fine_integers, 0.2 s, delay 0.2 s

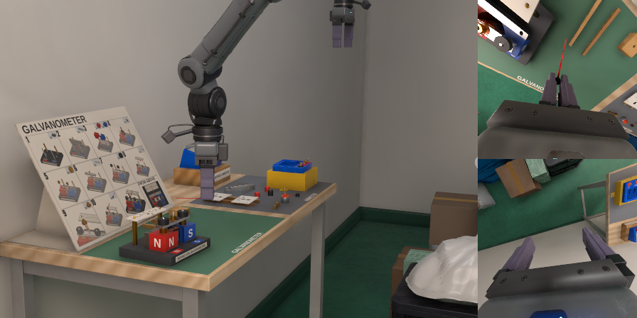R 392 -525 427, 0 0 -100, 0 100 0, 94. L 318 468 101, 0 0 -100, 47 -88 0, 11. Base. Camera -483 1720 452, 49 -85 -18, -87 -50 1
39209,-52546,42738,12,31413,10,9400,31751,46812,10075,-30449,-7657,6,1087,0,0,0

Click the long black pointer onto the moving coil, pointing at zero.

39213,-52544,42739,11,31415,-5,9400,31295,56466,12435,-31267,-2987,10,0,9,15,-1
